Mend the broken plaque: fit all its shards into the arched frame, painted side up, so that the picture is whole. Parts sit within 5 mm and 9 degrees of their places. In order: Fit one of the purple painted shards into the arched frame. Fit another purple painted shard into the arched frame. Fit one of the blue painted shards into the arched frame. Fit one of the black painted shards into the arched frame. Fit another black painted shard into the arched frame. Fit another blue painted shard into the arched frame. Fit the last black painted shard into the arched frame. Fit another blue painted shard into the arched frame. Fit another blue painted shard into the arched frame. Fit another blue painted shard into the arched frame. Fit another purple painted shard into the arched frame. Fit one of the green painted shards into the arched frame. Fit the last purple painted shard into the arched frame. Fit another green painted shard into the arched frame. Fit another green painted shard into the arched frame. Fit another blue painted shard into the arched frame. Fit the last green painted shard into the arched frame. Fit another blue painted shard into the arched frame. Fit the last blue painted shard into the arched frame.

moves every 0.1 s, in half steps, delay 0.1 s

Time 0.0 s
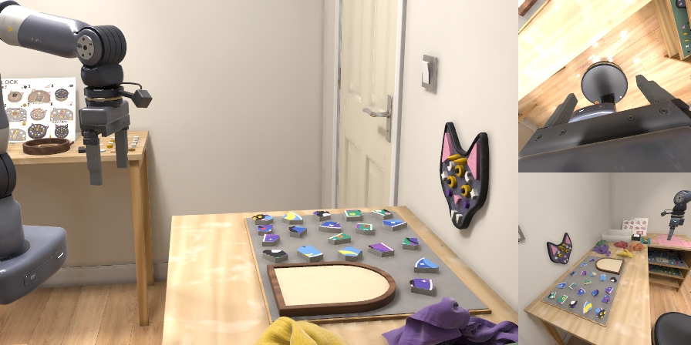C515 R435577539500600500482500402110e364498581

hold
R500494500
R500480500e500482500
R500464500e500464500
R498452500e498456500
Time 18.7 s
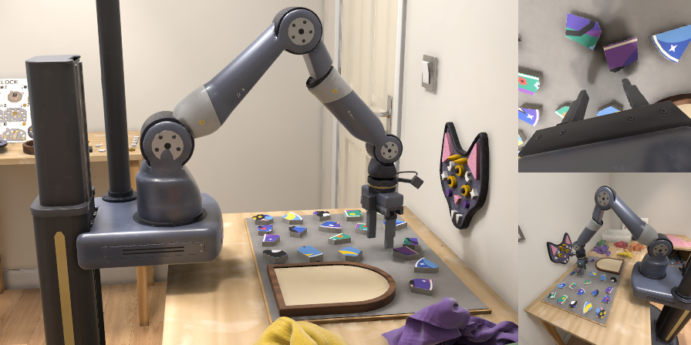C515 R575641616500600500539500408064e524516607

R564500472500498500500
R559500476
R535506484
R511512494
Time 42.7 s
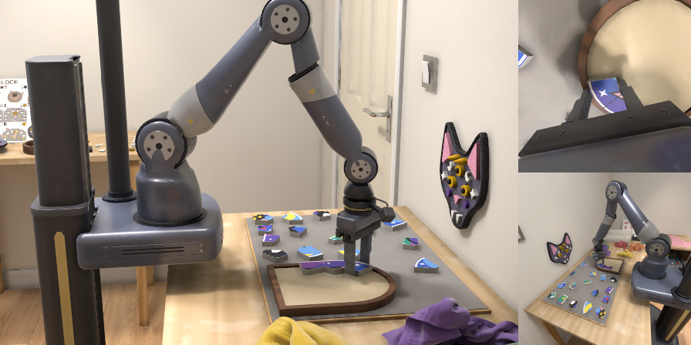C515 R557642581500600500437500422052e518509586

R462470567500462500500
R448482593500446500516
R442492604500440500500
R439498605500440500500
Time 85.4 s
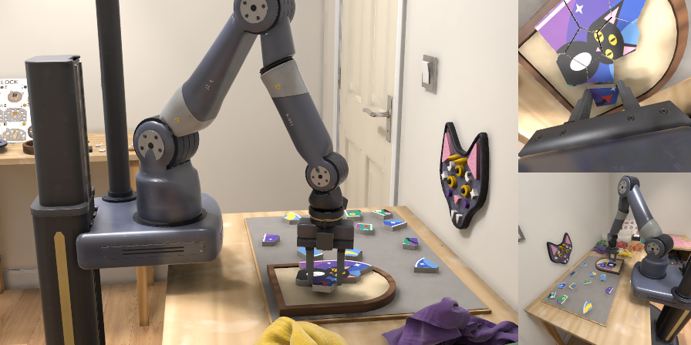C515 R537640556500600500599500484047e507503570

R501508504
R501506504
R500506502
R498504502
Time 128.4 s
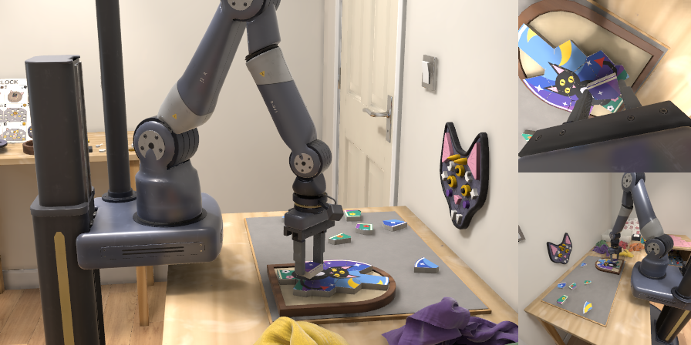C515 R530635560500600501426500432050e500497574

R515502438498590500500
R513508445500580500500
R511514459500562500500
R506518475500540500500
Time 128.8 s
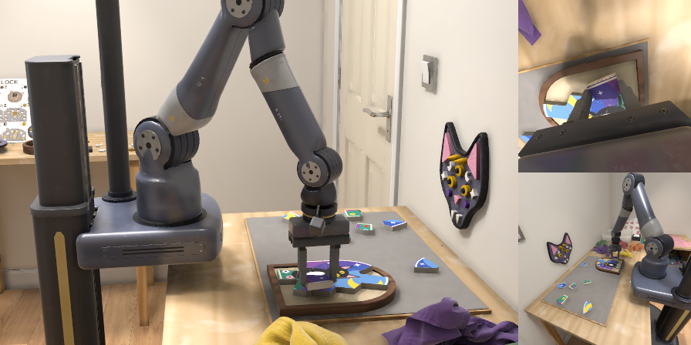C515 R533636547500600501401500490050e501500567

R502512488498518500500
hold
hold
hold
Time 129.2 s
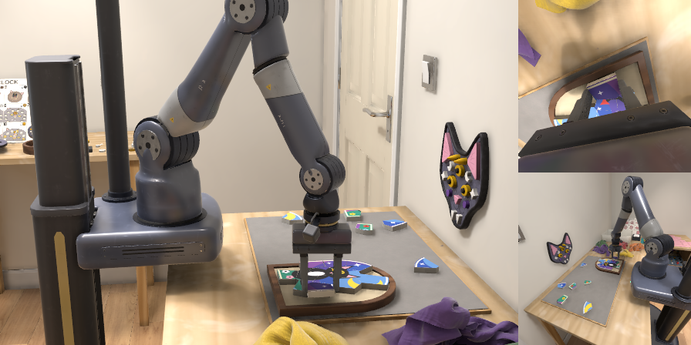C515 R534638545500600500400500502050e503503564

hold
hold
R498498502
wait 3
R500504500494502499500
R500508500490502500500
R500512502
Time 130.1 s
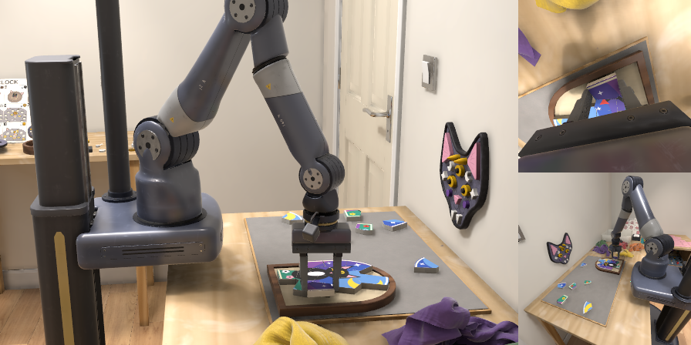C515 R534638545500600498400500503050e503503564

R498512502498500500500
R497510504
R497508506
R499510506
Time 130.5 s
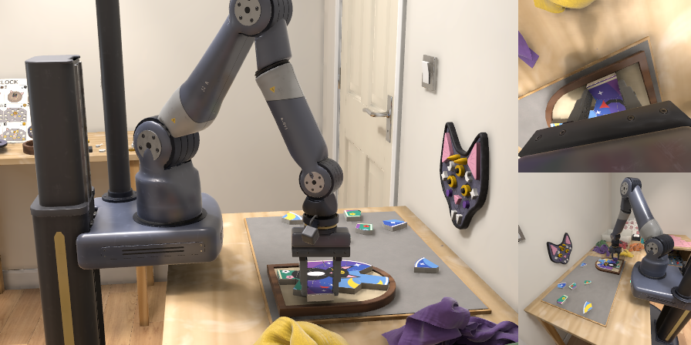C515 R533641545500600495400500503050e505504564

R500510502
R500506500
hold
hold
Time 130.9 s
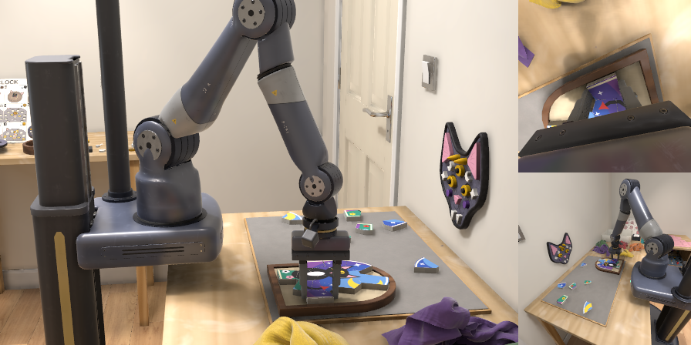C515 R533643546500600495400500503050e506505564

R498502500500500500510
R498502500500500500506
hold
hold
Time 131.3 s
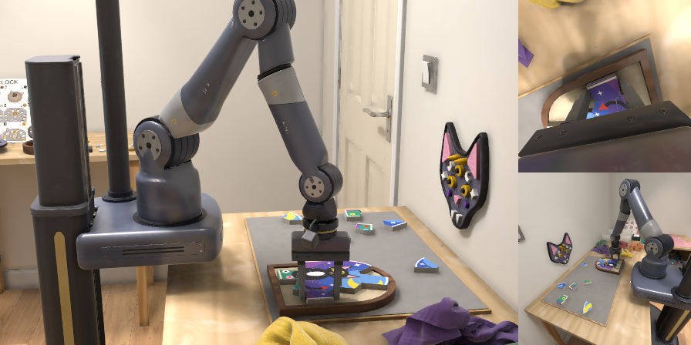C515 R533643546500600495400500503056e507506564

R499488504
R503470509500498500500
R508462534500492500500
R516468572500484500500
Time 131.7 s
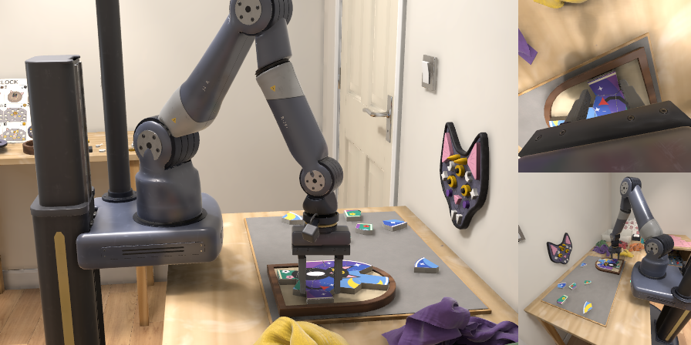C515 R534639547500600495400500502056e505504565

R524480599500476500507
R528492610502474500500
R529498615504474501500
R529500617504474501500
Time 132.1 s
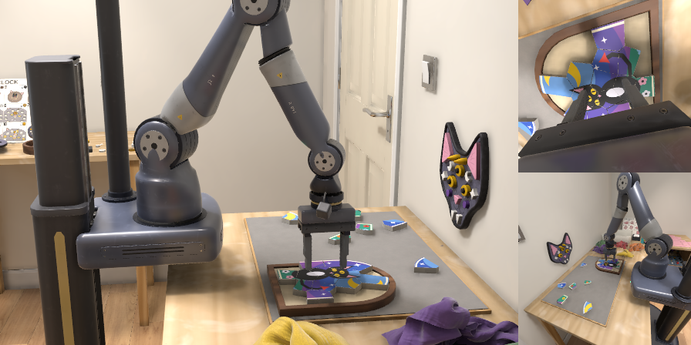C515 R539636569500600496401499484063e505500579

R527500616502474500500
R529500617502472500500
R529500615504472501500
R529500617504472501500
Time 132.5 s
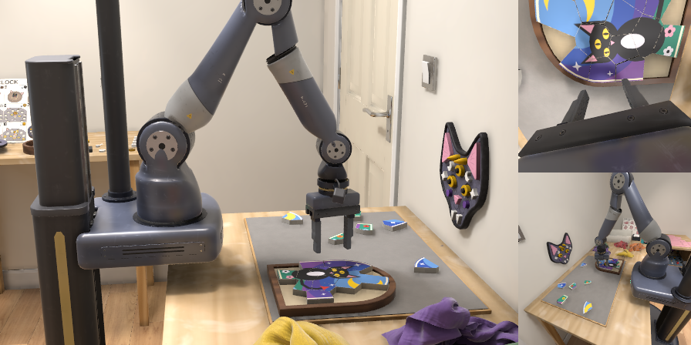C515 R545636594500600497406499465063e509500593

R529500617504474501500
R529500615504474501500
R528506608504476501500
R524514597504478501500
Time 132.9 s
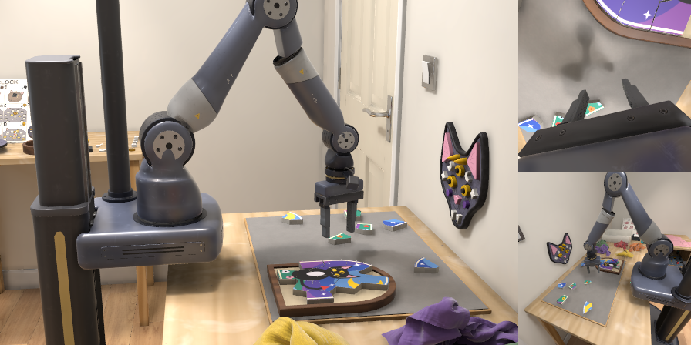C515 R551636619500600498415499447063e511503608

R518522574504482499500
R512526547502488498500
R506520521
hold
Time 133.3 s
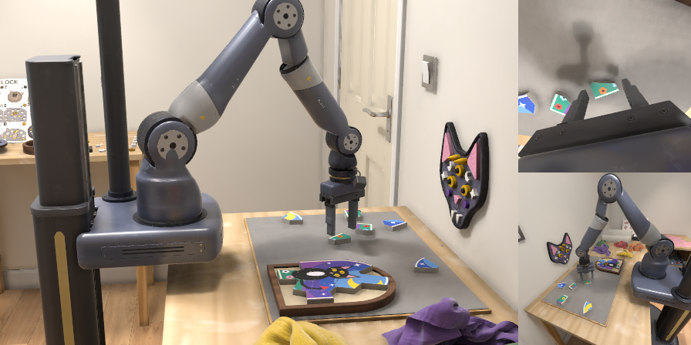C515 R555641633500600500422500438063e514508617

R500500500
hold
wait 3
R499498496
hold
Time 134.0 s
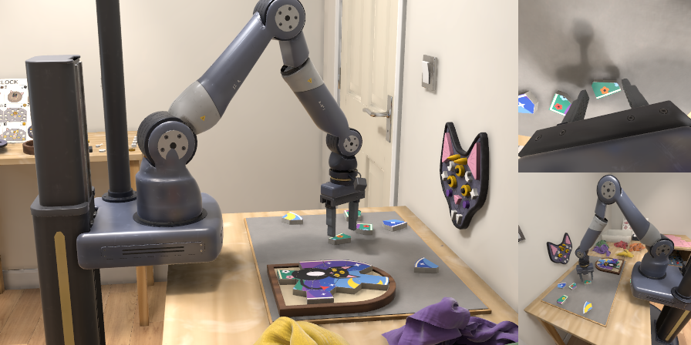C515 R555641634500600500421500438063e515509618

hold
hold
R498506500
R498512500
R498516500
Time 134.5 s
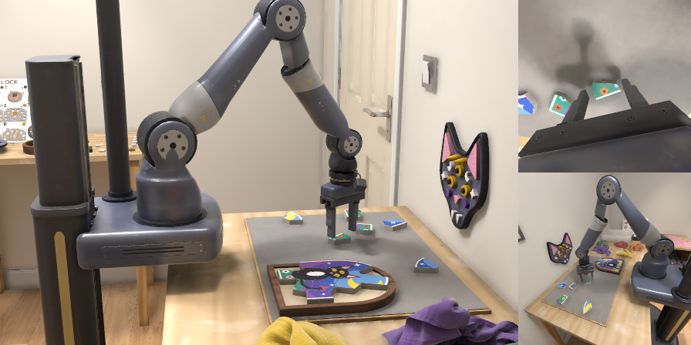C515 R555642634500600500421500438063e515510618

R498516498
R498510498
R500504498
R498502500
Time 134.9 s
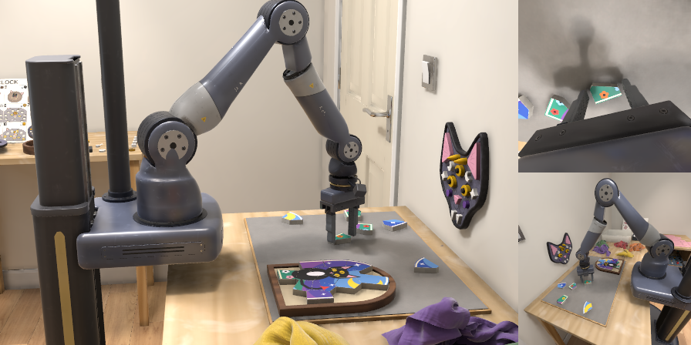C515 R555645634500600500421500438063e517512619

hold
hold
R500498498500500500483
hold
hold
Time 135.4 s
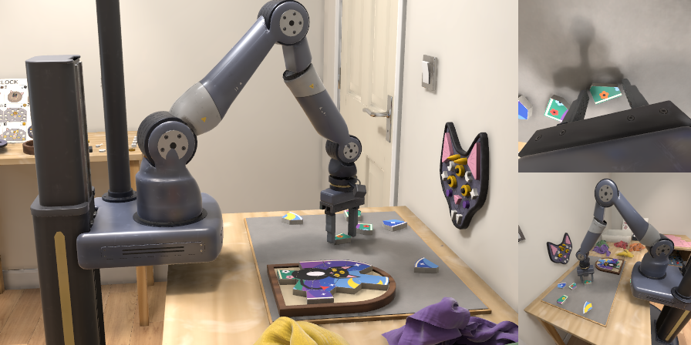C515 R555645634500600500421500438063e517512619

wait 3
R498500500500500500495
hold
hold
R497474495500498500500
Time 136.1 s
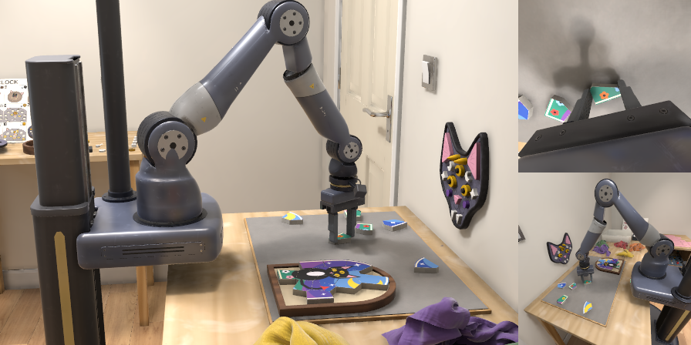C515 R555645634500600500421500438049e517512619

R492450486500496500500
R477442454500486500500
R461450418500472500500
R449468394500464500500
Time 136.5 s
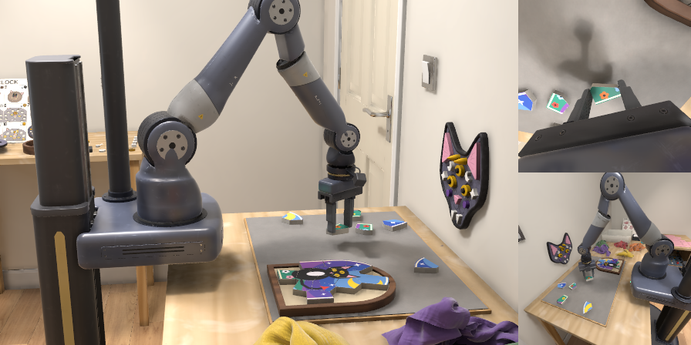C515 R552636627500600500427500432049e512506615

R446486385500462500500
R445496383500462500500
R443500381500460500500
R445500383498460502500
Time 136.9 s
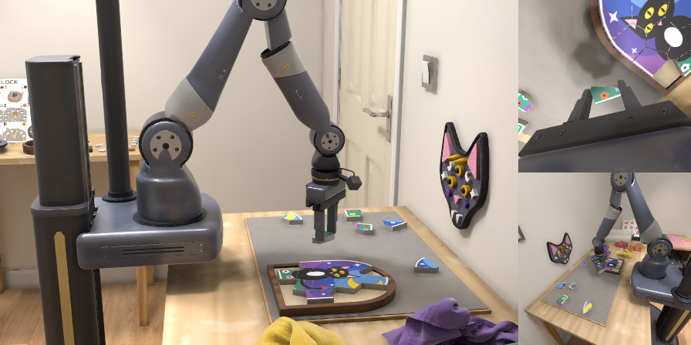C515 R541633603500600501449501414049e505498601

R443500381498460502500
R445500383498460500500
R445500383498460500500
R449504392498464502500
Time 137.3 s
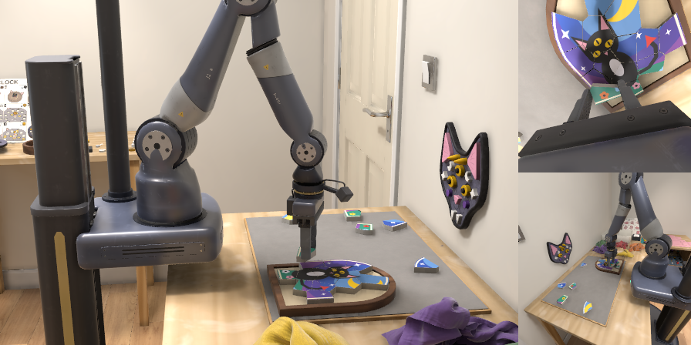C515 R528633574501600501480501402049e499495581

R456510403498468502500
R467516430498476500500
R481518456498484500500
R491512480
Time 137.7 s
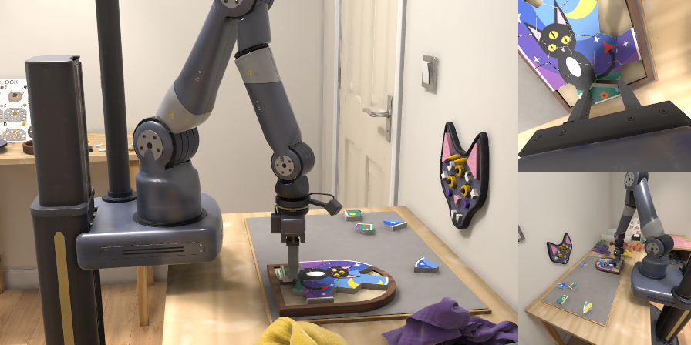C515 R521636559500600500497501400049e497496572

hold
hold
R500500500
hold
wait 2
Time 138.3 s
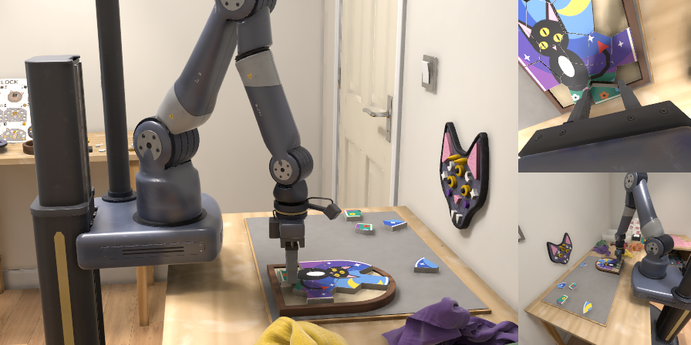C515 R520637558500600500499500400049e498497570

R500500502
hold
R500500500
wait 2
R500502500
R500506500
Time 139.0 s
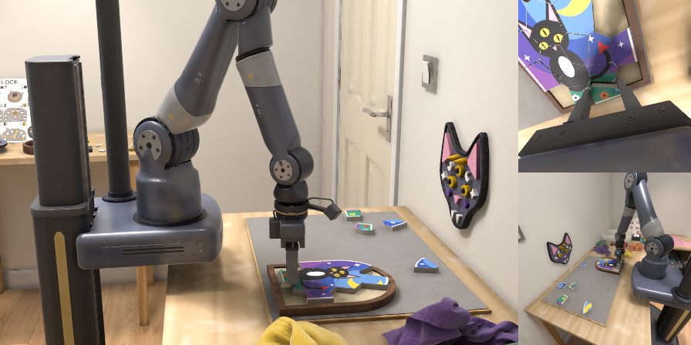C515 R520637558500600500499500400049e498498570

R500510500
R500512502
R502512502
R504510503
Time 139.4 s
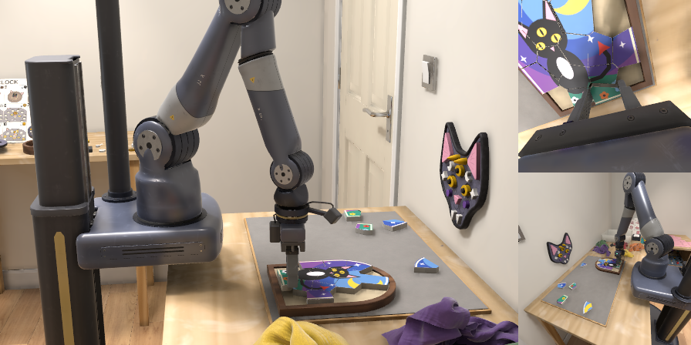C515 R520640558500600500499500400049e500499569

R504506503
R500504502
R500502500
hold
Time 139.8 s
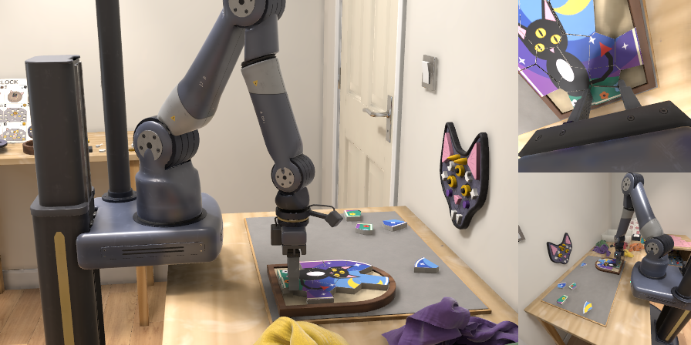C515 R521641558500600500499500400049e502500568

R500500500
hold
R498500500500500500510
R498500500500500500505
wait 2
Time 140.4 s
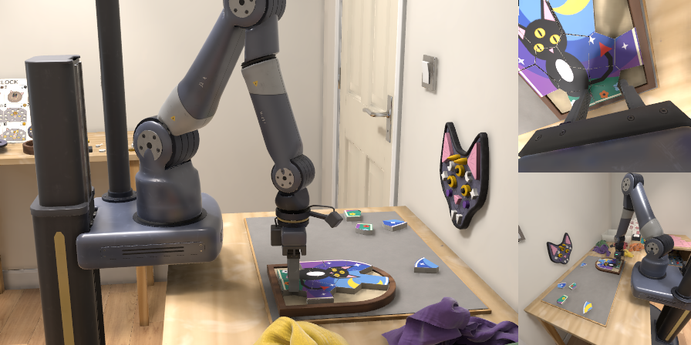C515 R521641558500600500499500400054e502501568

R502496502500498500500
R506484513500488500500
R515472529500474500500
R531474558500448500500
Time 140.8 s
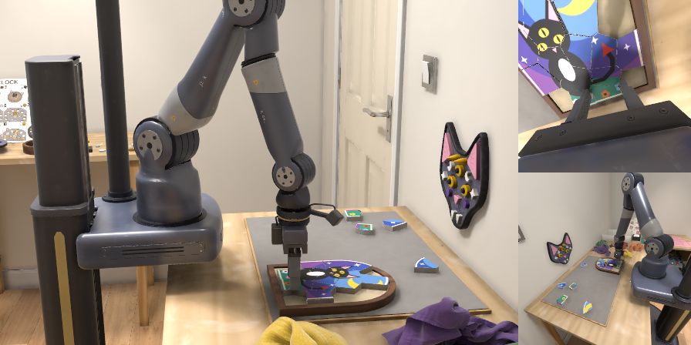C515 R522639560500600500505500400054e501498572

R546482585500422500509
R556492601500408500500
R557498603502406500500
R557500605502404500500
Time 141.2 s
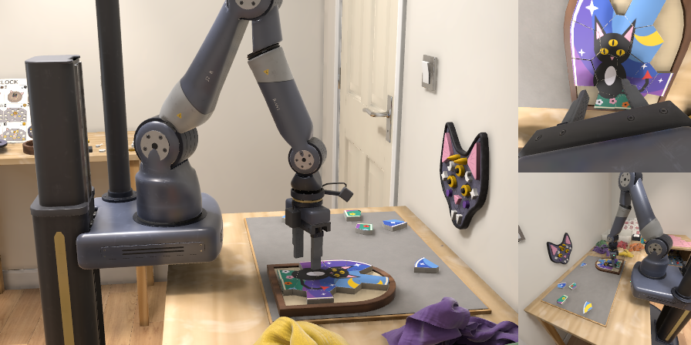C515 R531636576500600499552499414063e503497583

R557500607500402500500
R557500605500402500500
R559500605502404500500
R559498605502404500500
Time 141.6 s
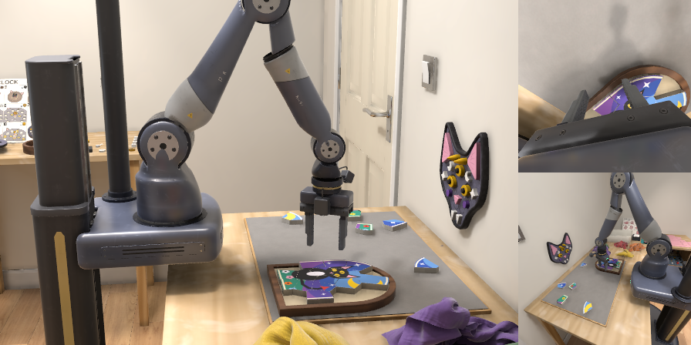C515 R543636599500600499595500470063e508500597

R559500607502404498500
R559500605502402498500
R557500603502404500500
R557500605502404500500
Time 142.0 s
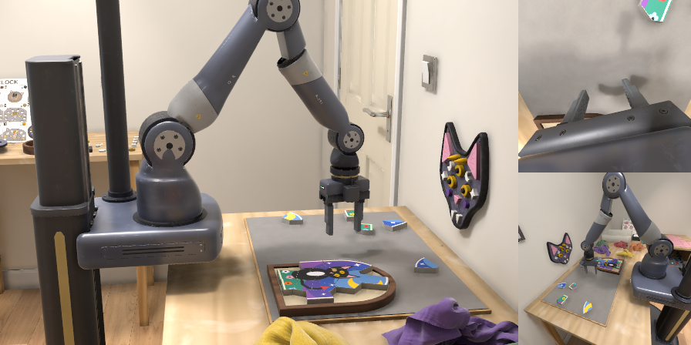C515 R556636622500600500591500542063e512505611

R556502603502406498500
R551508594500414498500
R545516581500426500500
R531522556502448500500
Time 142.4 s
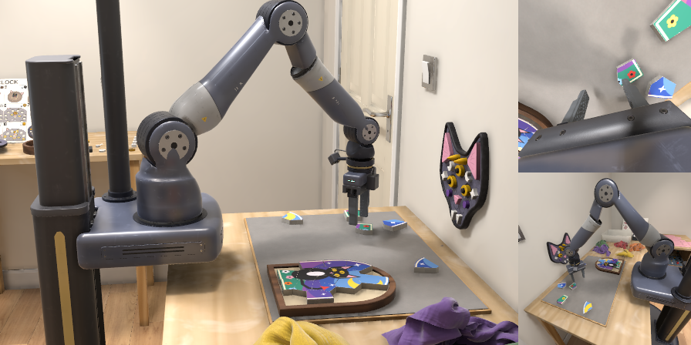C515 R568637645500600500543500590063e517514622

R519524534502468498500
R506514513502484498500
R502504502
hold
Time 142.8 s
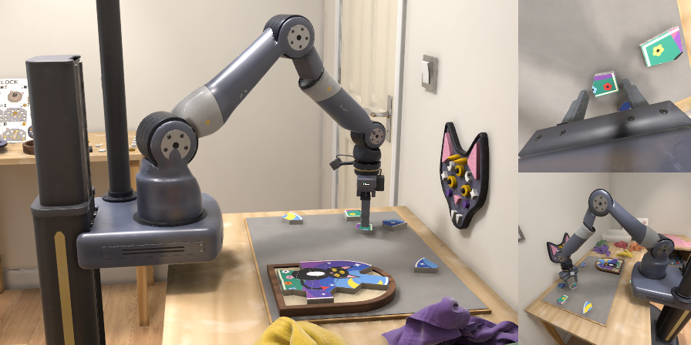C515 R572641654500600500516500599063e521520628

hold
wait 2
R496498497
R496496497
hold
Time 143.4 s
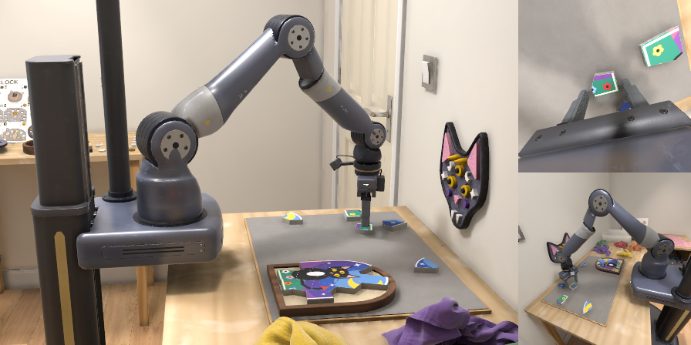C515 R572641654500600500516500599063e521520627

R498498498
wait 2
R498504498
R498512498
R498516498
